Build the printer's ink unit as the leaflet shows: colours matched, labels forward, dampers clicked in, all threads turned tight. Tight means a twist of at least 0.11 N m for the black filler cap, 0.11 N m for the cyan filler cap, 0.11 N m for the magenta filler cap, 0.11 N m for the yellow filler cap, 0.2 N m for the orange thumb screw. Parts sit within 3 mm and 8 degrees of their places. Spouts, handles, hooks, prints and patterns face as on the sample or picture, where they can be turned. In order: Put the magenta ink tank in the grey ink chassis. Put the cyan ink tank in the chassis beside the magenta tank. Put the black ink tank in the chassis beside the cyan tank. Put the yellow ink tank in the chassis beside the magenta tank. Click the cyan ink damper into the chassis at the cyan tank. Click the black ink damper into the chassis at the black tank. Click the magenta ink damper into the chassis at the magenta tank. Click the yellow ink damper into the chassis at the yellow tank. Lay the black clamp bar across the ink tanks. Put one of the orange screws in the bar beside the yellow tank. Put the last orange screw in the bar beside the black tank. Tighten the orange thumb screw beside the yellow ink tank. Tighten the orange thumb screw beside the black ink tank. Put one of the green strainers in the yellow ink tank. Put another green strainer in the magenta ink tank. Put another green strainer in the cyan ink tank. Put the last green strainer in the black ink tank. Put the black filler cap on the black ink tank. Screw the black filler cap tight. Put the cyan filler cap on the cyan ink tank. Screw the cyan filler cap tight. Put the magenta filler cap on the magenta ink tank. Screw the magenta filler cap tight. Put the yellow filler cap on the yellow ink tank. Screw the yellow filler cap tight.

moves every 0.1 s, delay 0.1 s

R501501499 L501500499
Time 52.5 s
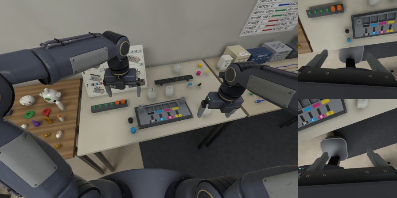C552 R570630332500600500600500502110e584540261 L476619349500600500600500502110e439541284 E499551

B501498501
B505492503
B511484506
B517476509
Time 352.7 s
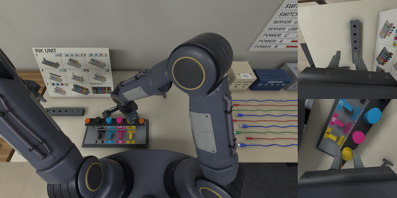C558 R477666324500600500459500591028e522550297 L369652336500600500517500599038e423550298 E500557

R500502499500559499500
R500502499500559500500
R499502499500560500500
R499502499500559500500e480502478
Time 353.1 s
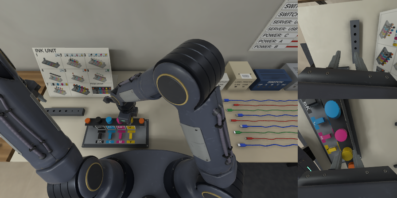C558 R477666324500600499540500592028e515549290 L369651336500600500517500599038e423550298 E500557

R499502499501559500500
R499502499501559500500
R500502499500559500500
R500502499500558500500
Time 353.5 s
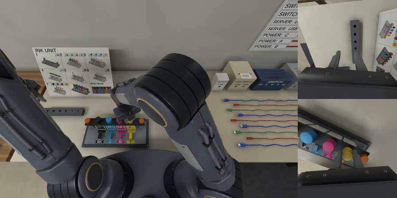C558 R477666324500600499595500532028e508550282 L369651336500600500517500599038e423550298 E500557

R500502500501559499500
R500502500501559499500
R500502500501561500500e477511478
R500502499500560500500
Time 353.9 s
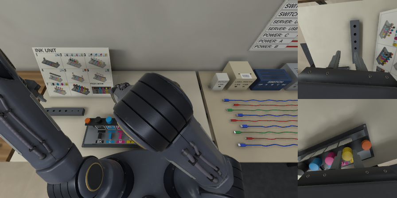C558 R477666324500600499587499450028e500553274 L370651336500600500517500599038e423550298 E500557

R500502499500558499500
R500502499500559499500
R500502499500560499500
R500502499500559500500e480518481
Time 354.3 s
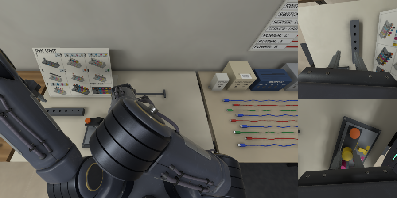C558 R477667324500600499522499402028e493559266 L370652336500600500517500599038e423550298 E500557

R500502499500556500510
R500502499500536500500
R500502499500515500500
hold
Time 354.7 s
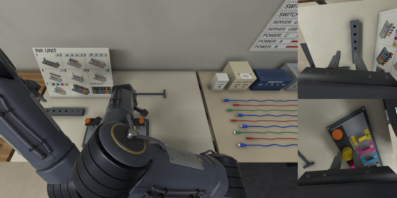C558 R477667324500600499460499408038e488564262 L370652336500600500517500599038e423550298 E500557

R501500499500496500500
R501500499500476500500
R501501499500455500500
R501501499500444500500
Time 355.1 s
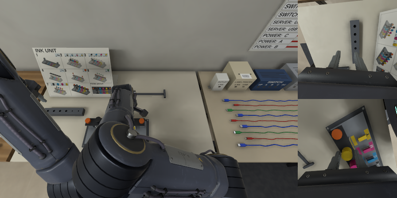C558 R477667324500600499480499402038e490561264 L370652336500600500517500599038e423550298 E500557

R501500499500442500500
R501500499500441501500e518486516
R501501499500441501500
R501501499500441500500
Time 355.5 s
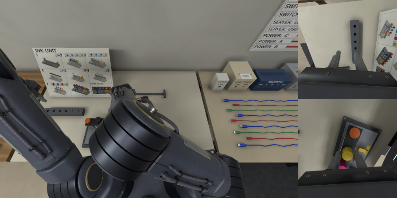C558 R477667324500600500558499419038e498555271 L370652336500600500517500599038e423550298 E500557

R501500499500441500500
R501500499500442500500
R502501499499442500500
R501501499499443500500e517494518
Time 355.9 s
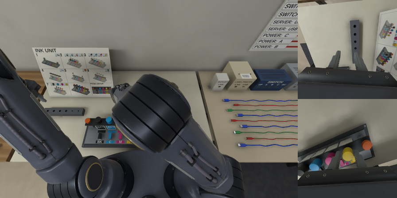C558 R477667324501600500600499491038e506551280 L370651336500600500517500599038e423550298 E500557

R501501499500443500500
R501500499500442501500
R502501499500442500500
R501501499500442500500
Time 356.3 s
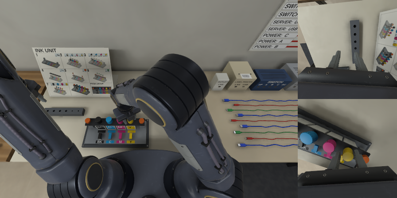C558 R477667324500600500574500568038e513549288 L370651336500600500517500599038e423550298 E500557

R501501499499443500500
R501500500499442500500e516500518
R501500500500442501500
R501501499500442501500
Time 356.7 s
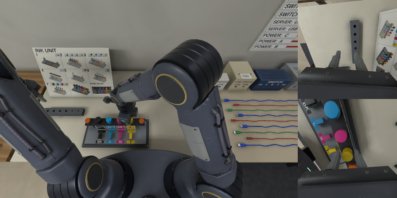C558 R477667324501600499500501600038e520550295 L370651336500600500517500599038e423550298 E500557

R501501499500441500500
R501501499500443500500
R501501499500442500500
R501501499500442500500e514506516
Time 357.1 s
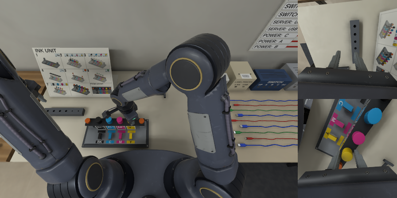C558 R477667324501600500426501567038e526552304 L370652336500600500517500599038e423550298 E500557

R501501499499441500500
R500500499499441501500
R501501499500442501500
R501501499500442501500e513509515
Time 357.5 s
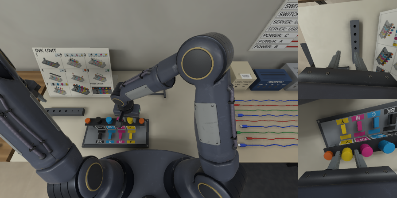C558 R477667324500600499401500490038e533555311 L370651336500600500517500599038e423550298 E500557

R501501499500445500500
R501500499500464500500
R501501499500486500500
hold
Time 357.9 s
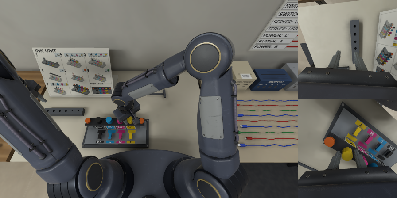C558 R477667324501600500425500433038e536558315 L370651336500600500517500599038e423550298 E500557

hold
R501500499500500500485
hold
hold
hold
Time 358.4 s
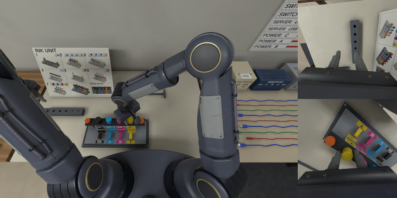C558 R477667324501600499426500433030e536558315 L370651336500600500517500599038e423550298 E500557

hold
hold
R500501499500504500500
R501501499500523500500
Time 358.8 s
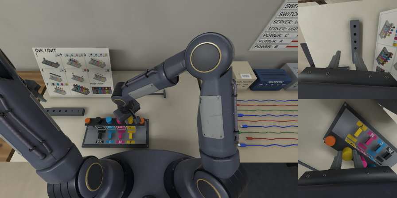C558 R477667324501600499425500434028e535558315 L370651336500600500517500599038e423550298 E500557

R501501499501545500500
R501501499501556500500
R501501499501558500500
R500501499500559500500e484490481
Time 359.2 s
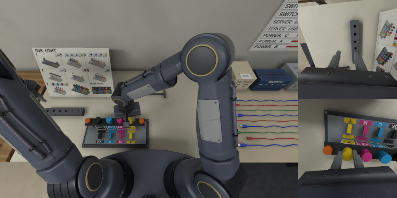C558 R477667324500600499400500500028e531554309 L369651336500600500517500599038e423550298 E500557

R500501499500558500500
R500501499501558499500
R500501499501559499500
R500501498500558499500
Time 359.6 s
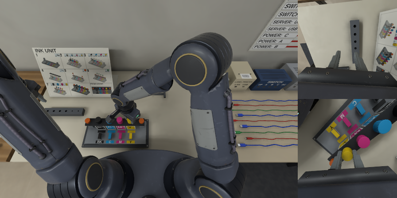C558 R477667324500600500433501575028e524551301 L369652336500600500517500599038e423550298 E500557

R500501499500558500500
R500501499500559500500
R500501499500558500500e482498479
R500501499500557500500
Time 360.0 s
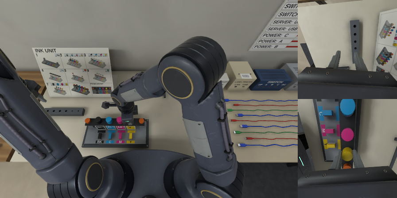C558 R477667324500600499510501600028e518550294 L369651336500600500517500599038e423550298 E500557

R500501499500559499500
R500501499500559499500
R500501499501559500500
R500501499501558500500
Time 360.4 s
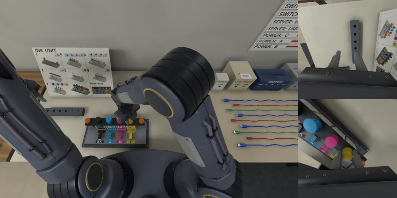C558 R477667324500600499581500558028e511550286 L369651336500600500517500599038e423550298 E500557

R500501499500558500500
R500501499500558500500e479506478
R500501499501557499500
R500501499501557499500
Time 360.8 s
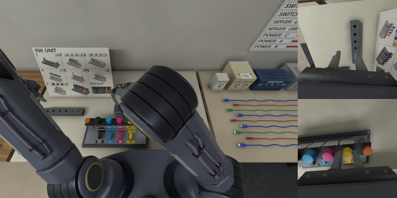C558 R477667324500600500598500480028e503552277 L370651336500600500517500599038e423550298 E500557

R500501499500559499500
R500501499500558500500
R500501499500559500500
R500501499500559499500
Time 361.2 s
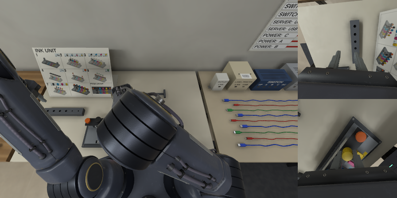C558 R477668324500600499550499413028e496556270 L370651336500600500517500599038e423550298 E500557

R500501499500558499500
R500501499500558500500e481518481
R500501499500554500510
R500501499500536500500
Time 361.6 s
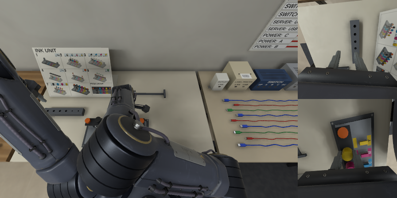C558 R477667324500600499471500404028e488563262 L370651336500600500517500599038e423550298 E500557

R501501499500514500500
hold
R501501499
hold
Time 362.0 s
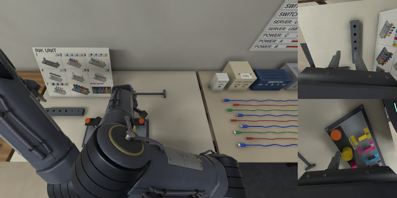C558 R477668324500600500459500409038e488564262 L370651336500600500517500599038e423550298 E500557

R501501499500496500500
R501501499500477500500
R501500499500455500500
R502500499500443500500
